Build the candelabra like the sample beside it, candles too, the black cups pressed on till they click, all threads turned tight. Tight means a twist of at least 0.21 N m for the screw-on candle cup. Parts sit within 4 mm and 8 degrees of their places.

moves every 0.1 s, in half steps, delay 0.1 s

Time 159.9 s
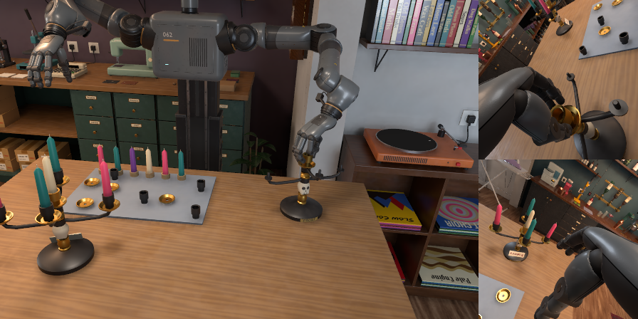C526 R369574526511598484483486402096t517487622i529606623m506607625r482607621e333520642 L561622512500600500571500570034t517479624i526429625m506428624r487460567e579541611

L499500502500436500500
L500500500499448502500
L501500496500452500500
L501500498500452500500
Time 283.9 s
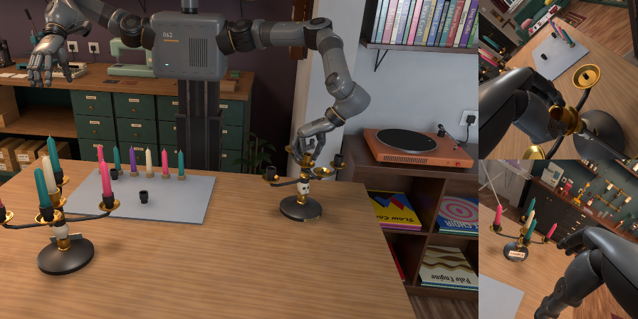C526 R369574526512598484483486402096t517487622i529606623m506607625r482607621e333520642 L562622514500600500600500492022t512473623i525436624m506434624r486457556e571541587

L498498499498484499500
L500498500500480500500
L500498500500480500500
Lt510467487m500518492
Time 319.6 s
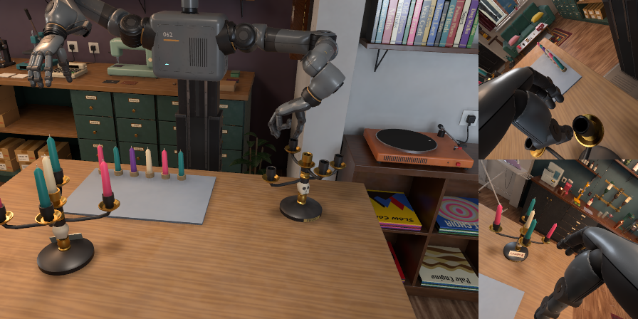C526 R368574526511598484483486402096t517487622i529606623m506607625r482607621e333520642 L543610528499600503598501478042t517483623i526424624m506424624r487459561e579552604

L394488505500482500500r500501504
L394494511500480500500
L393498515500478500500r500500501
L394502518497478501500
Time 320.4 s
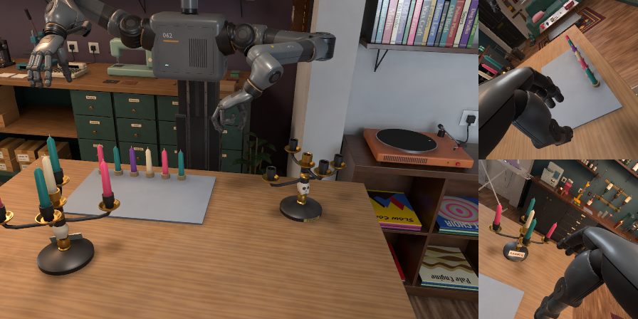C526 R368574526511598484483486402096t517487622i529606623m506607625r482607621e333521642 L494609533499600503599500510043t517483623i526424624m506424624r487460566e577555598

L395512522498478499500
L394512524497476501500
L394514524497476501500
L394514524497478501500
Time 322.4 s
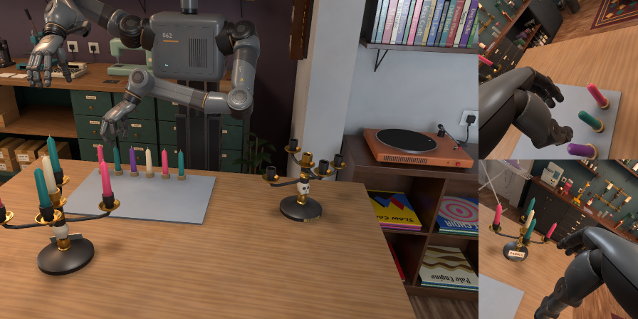C526 R368574526512598484483486402096t517487622i529606623m506607625r482607621e333521642 L399632555500600500571500570043t517483623i526424624m506424624r487460566e506599568

hold
hold
L494520504t500498500i500502500m500503500
L488540511t500495500i500504500m500505500
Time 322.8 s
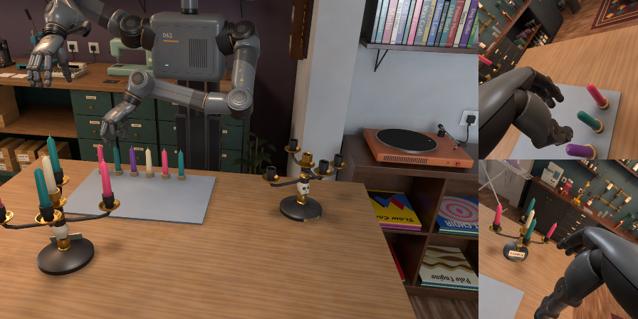C526 R368574526512598484483486402096t517487622i529606623m506607625r482607621e333521642 L398634555500600500571500570042t517483623i526425624m506424624r487460566e506600569

L487546512m500505500
L487542512t500496500i500504500m500505500e492506510
L490536509t500497500i500503500m500505500
L494530506t500497500i500503500m500505500
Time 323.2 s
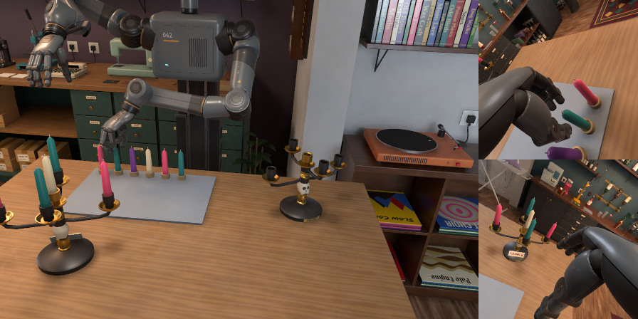C526 R368573526511598484483486402096t517487622i529606623m506607625r482607621e333520642 L396643558500600500571500570032t517478623i526429624m506430624r487460566e504602571

L496522505t500497500i500503500m500505500
L497514503t500497500i500503500m500505500
L499508502t500497500i500503500m500505500
Lt500497500i500503500m500505500
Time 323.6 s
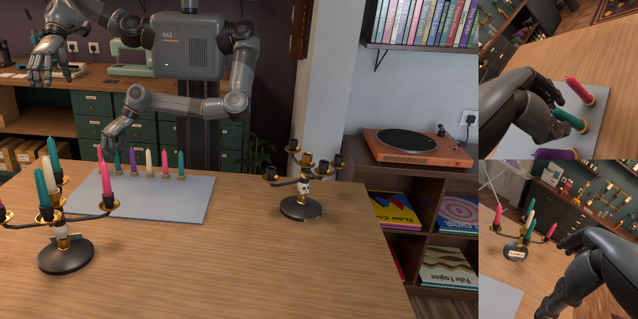C526 R368574526512598484483486402096t517487622i529606623m506607625r482607621e333520642 L395647559500600500571500570022t517474623i525433624m506437625r487460566e503603572

Lt500496500i500503500m500505500
Li500503500m500505500
Lt500496500i500503500m500505500
Lt500496500i500503500m500505500
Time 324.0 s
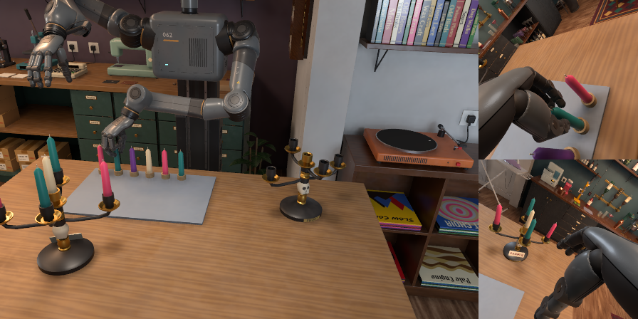C526 R368574526512598484483486402096t517487622i529606623m506607625r482607621e333520642 L395647559500600500571500570014t517471623i525437624m506443625r487460566e503603572

Lt500501500i500503500m500500499
Li500503500
L500496500i500503500
L500490500i500504500
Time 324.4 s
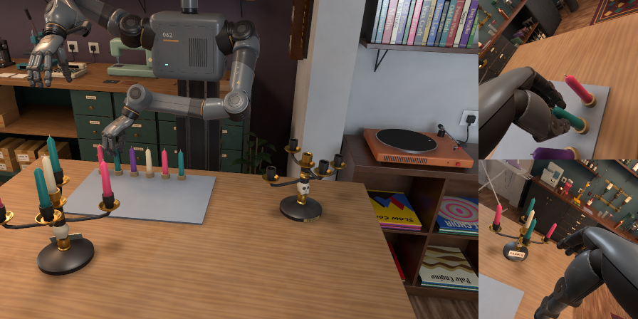C526 R368574526512598484483486402096t517487622i529606623m506607625r482607621e333520642 L395647559500600500571500570013t517472623i525440624m506443624r487460566e503603572

L500476500i500504500
L502458501i500504500m500499500
L508436494t500495499i500500499m500501500
L517422487t501491498i500501499m500503499r500500498e508476477
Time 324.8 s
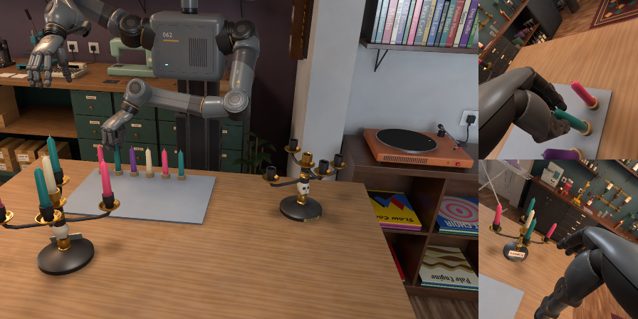C526 R368574526512598484483486402096t517487622i529606623m506607625r482607621e333520642 L395640558500600500571500570013t517473623i524443625m506443624r487460566e503602571

L533412480500498500500r500500497e518472472
L545410474i500504499r500500497
L557414469501498498500t501493499i500505499m500503499r500500497
L569420467501498498500t501492498i500506498r500500497
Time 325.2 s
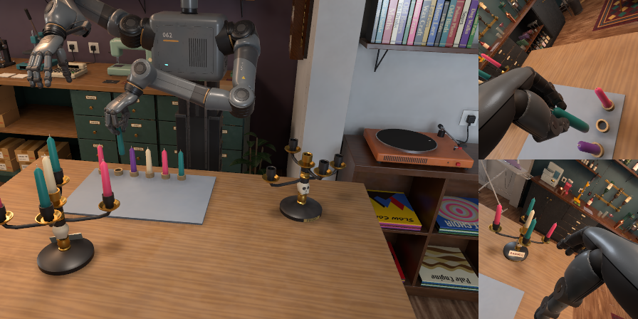C526 R368574526512598484483486402096t517487622i529606623m506607625r482607621e333520642 L404619553500600500570500571010t517469623i525441625m506444624r487460563e509596565

L578430466t501490497m500504498r500500497
L583438463500498500500t501489497i499507497r500500497
L587446463500496500500
L592454462t501489497i499508498m500505498r500499498
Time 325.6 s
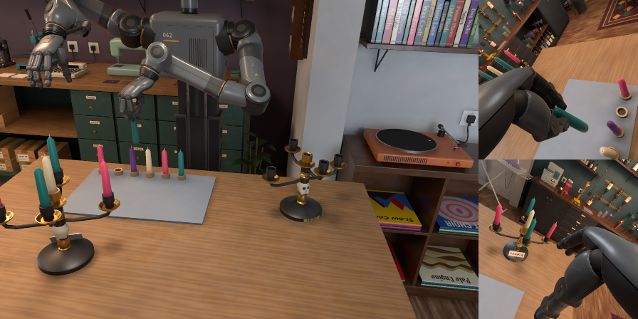C526 R368574526512598484483486402096t517487622i529606623m506607625r482607621e333520642 L422605545499600500569501573009t517469623i525442624m506445623r487460559e523593565

L594460461501498498500e577478510
L594464461501498498500
L596468462499496497500r500499499
L598472462t501490498i499506498m500503499
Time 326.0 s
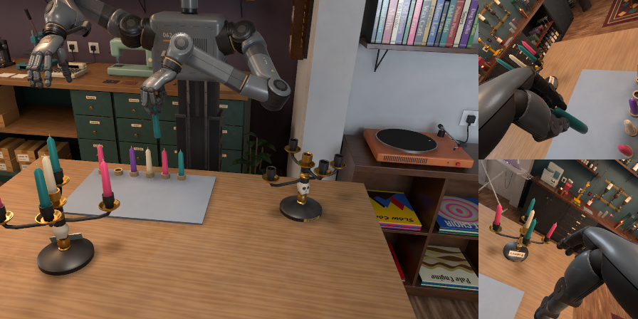C526 R368574526512598484483486402096t517487622i529606623m506607625r482607621e333520642 L440598538500600500568500573009t517469623i524442625m506445624r487459558e536590567

L600476463500496500500t501492498r500499499
L600478463t501490498r500499499
L600482463501498498500t502489497i499507497m500504498
L601484461501498498500t502488497
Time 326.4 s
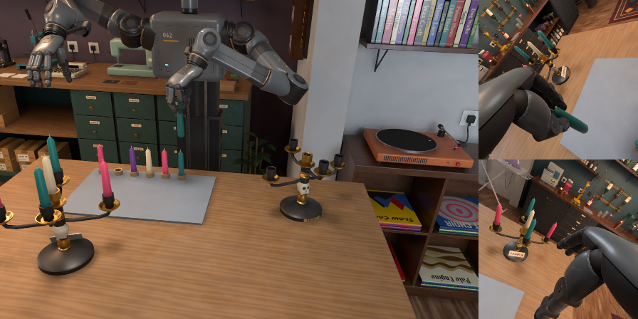C526 R368574526512598484483486402096t517487622i529606623m506607625r482607621e333520642 L461593530499600500566500575009t517469623i524442625m506445624r486457557e552587576

L601486461500496500500m500505498
L603488462
L602490464501496498500m500504498
L602490464501496498500
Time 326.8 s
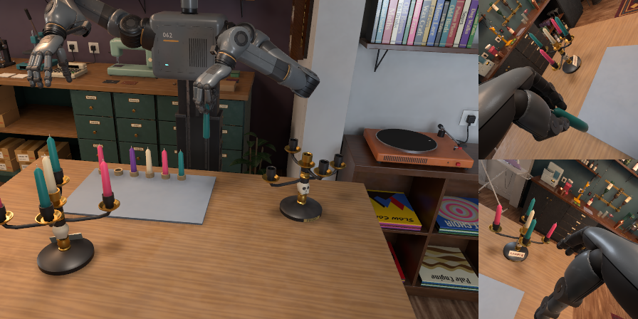C526 R368574526512598484483486402096t517487622i529606623m506607625r482607621e333520642 L486590521500600500564500577009t517469623i524442624m506445624r486457556e565583589

L603492462
L603494462500496500500
L603494462
L602496464
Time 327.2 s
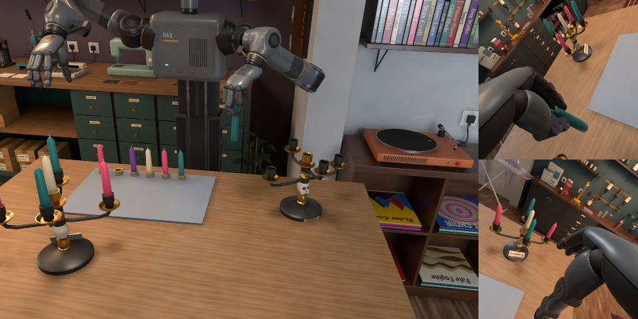C526 R368574526512598484483486402096t517487622i529606623m506607625r482607621e333520642 L506588514499600500562500578009t517469623i524442624m506445624r486457556e569581596

L602498464499496497500
L602498464
L602498464
L602500464500498500500
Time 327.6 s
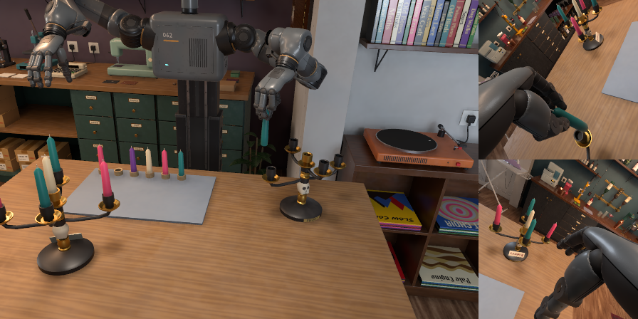C526 R368574526512598484483486402096t517487622i529606623m506607625r482607621e333520642 L528588506500600500561500579009t517469623i524442624m506445624r486457556e572579599

L602502464500496500500
L602502464
L602502464
L599504465500498500500
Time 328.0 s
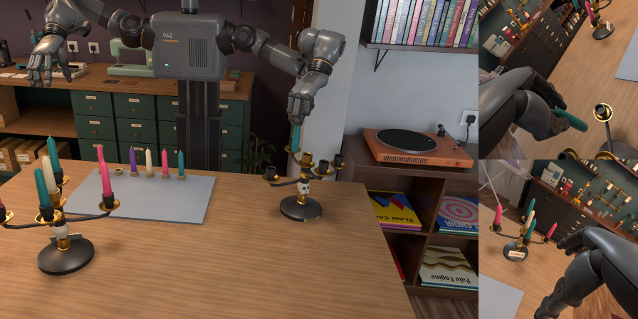C526 R368574526512598484483486402096t517487622i529606623m506607625r482607621e333520642 L554588498500600500560500580009t517469623i524442624m506445624r486457556e572575597

L589506470500496500500
L577506474
L558506480499498497500
L539508486
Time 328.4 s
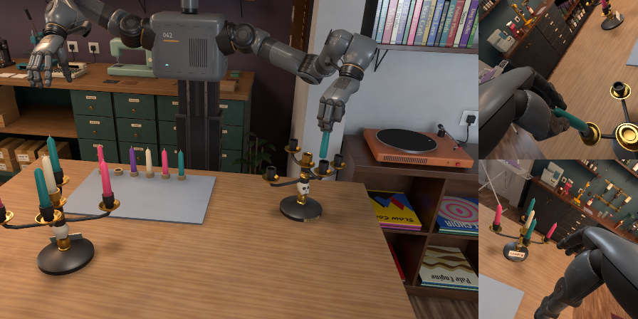C526 R368574526512598484483486402096t517487622i529606623m506607625r482607621e333520642 L570590493499600500558500581009t517469623i524442624m506445624r486457556e571572593

L521506495
Lt500492498i500506498m500502499
hold
hold
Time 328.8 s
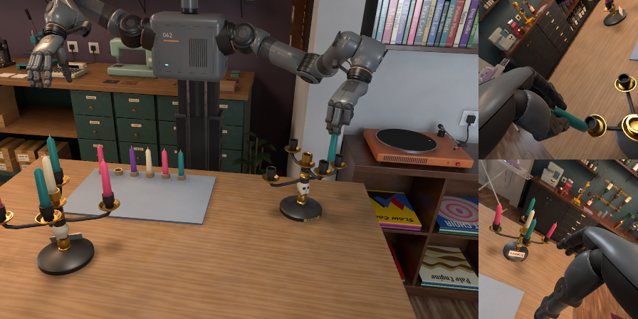C526 R368574526512598484483486402096t517487622i529606623m506607625r482607621e333520642 L573591491500600500558500581009t517469623i524442624m506445624r486457556e571571591

L486502504t501492498
L474506508
L478512507
L490518505
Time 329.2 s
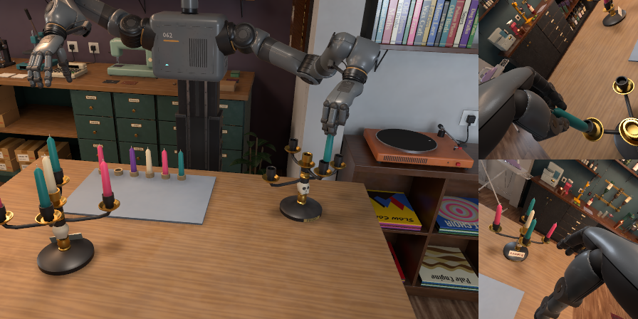C526 R368574526512598484483486402096t517487622i529606623m506607625r482607621e333520642 L570592492500600500558500581009t516469623i524442624m506444624r486457556e571573592

L496522501
L498524499
L500520500
L500516500
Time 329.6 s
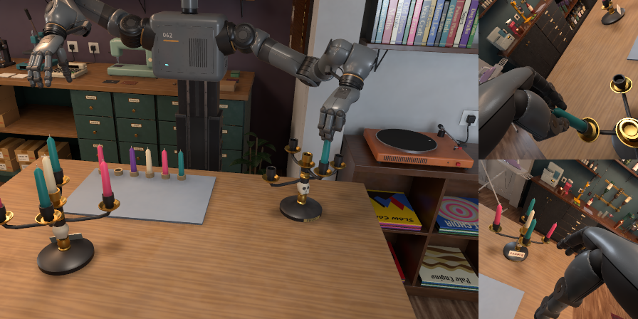C526 R368574526512598484483486402096t517487622i529606623m506607625r482607621e333520642 L569597493500600500558500581009t516469623i524442624m506444624r486457556e571575594

hold
hold
Lt502491498m500503499
Lt502492498
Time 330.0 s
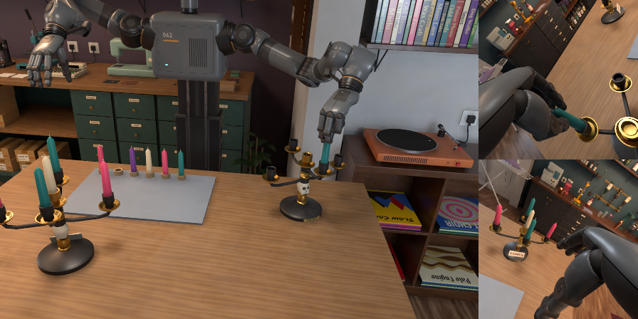C526 R368574526512598484483486402096t517487622i529606623m506607625r482607621e333520642 L569598493500600500558500581009t516469623i524442624m506445624r486457556e571576594

Lt501494498i500504498m500502499
L500504500t500498500i500501500m500501500
Lt499500500i500499500m500499500
Lt500501500i500499500m500498500
L500498500t500501500i500498500m500497500
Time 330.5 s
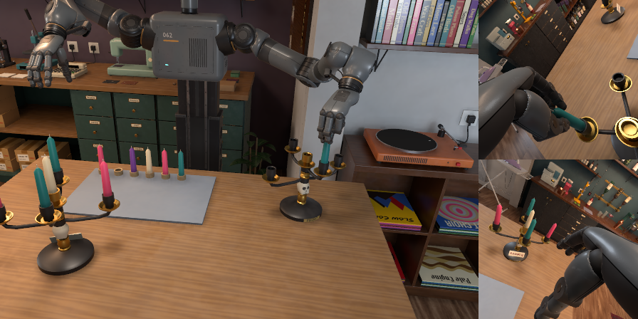C526 R368574526512598484483486402096t517487622i529606623m506607625r482607621e333520642 L569598493500600500558500581011t516470624i525441625m506444624r486457556e571576594

L493486502t500502500i500497500m500497500
L481474506t500505500i501493500m500493500r500501502
L455478518500502500500t500510500i501488500m500486500r500501505
L429488528500506500500t500511500i501487500m500484501r500503506
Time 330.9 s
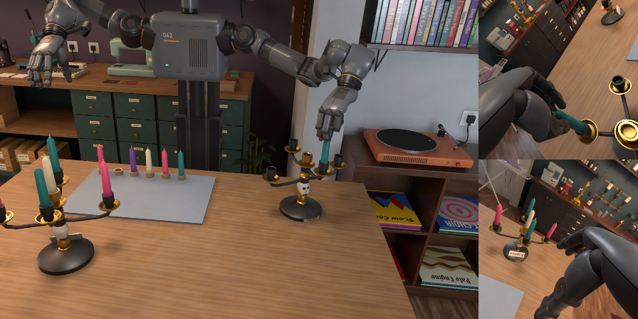C526 R368574526511598484483486402096t517487622i529606623m506607625r482607621e333520642 L567595493500600500558500581018t516473624i525437624m506440624r486457557e571575594

L408498533500508500500t500507500r500502506
L399502534500508500500t500503500r500501505
L396508536500508500500
L396510536499508502500r500500502
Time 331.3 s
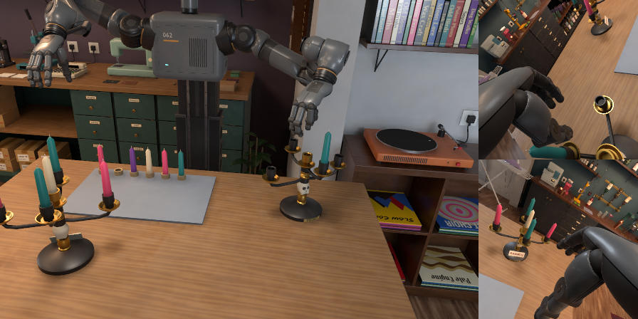C526 R368574526512598484483486402096t517487622i529606623m506607625r482607621e333520642 L549594499501600500562500579042t516483624i526425625m506424625r487460564e572579599

L398512536501510503500
L396512536502510501500
L396514536500510500500t501499500
L397514534500510500500
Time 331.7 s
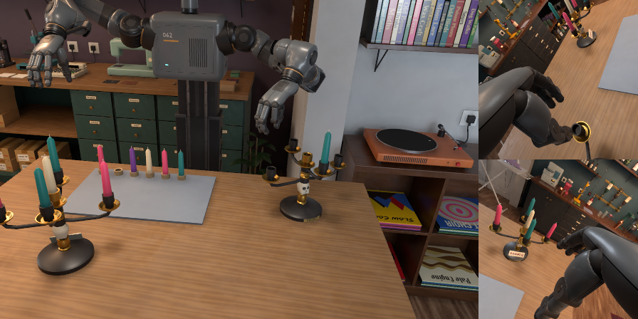C526 R368574526512598484483486402096t517487622i529606623m506607625r482607621e333520642 L524597508501600500568500574042t516483624i526424625m506424625r487460566e570584601

L399516534500510500500
L396516536499510502500
L398516536501510503500
L398516536502510501500
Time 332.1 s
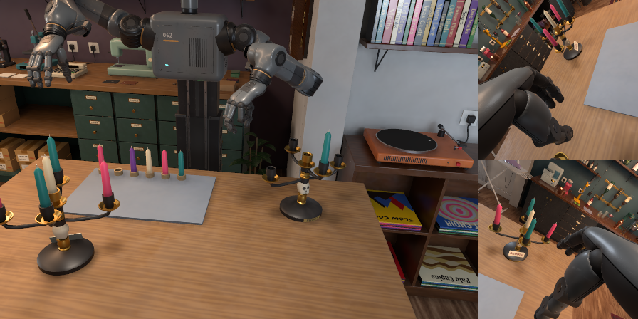C526 R368574526512598484483486402096t517487622i529606623m506607625r482607621e333520642 L504600514501600499572500569042t517482624i526424625m506424625r487460566e568586599

L399516534500512500500
L397518534499512502500
L397518534499510502500
L396518536500510500500
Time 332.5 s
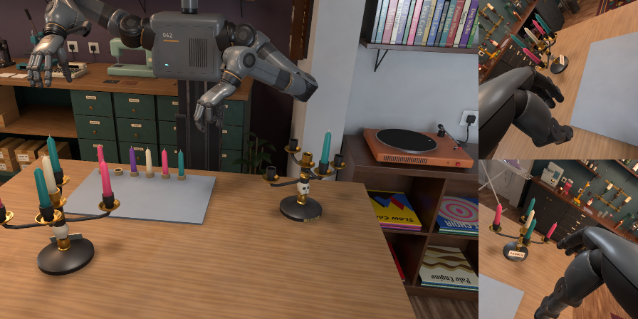C526 R368574526511598484483486402096t517487622i529606623m506607625r482607621e333520642 L482604522500600500578500563042t517482624i526424625m506424625r487460566e562589592

L398518536500512500500
L399518534499512502500
L399520534499510502500
L398520536499510502500
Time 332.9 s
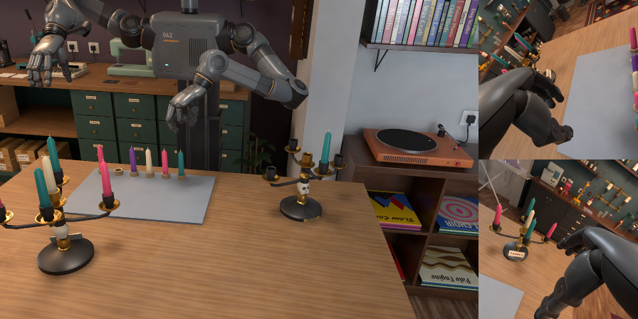C526 R368574526511598484483486402096t517487622i529606623m506607625r482607621e333520642 L459608529501600500583500556042t517482624i526424625m506424625r487460566e552594583

L398520536500510500500
L397522534500510500500e423522471
L399522534501510503500
L398522536501510503500
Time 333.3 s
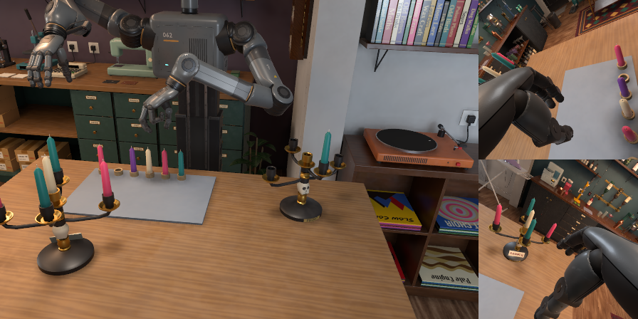C526 R368573526511598484483486402096t517487622i529606623m506607625r482607621e333520642 L437613536501600500587499550042t517482624i526424625m506424625r487460566e537598575

L399522534499510502500
L399524534499510502500
L401526535500510500500
L401528535500510500500
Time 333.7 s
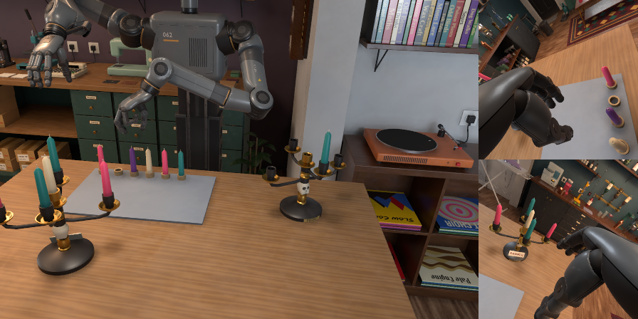C526 R368574526511598484483486402096t517487622i529606623m506607625r482607621e333520642 L412619545500600500591500542042t517482624i526424625m506424625r487460566e515600569

L401530535499508502500
L403532534499508502500e431480484
L416534528499506502500e440476485
L431536520501506503500e447490500
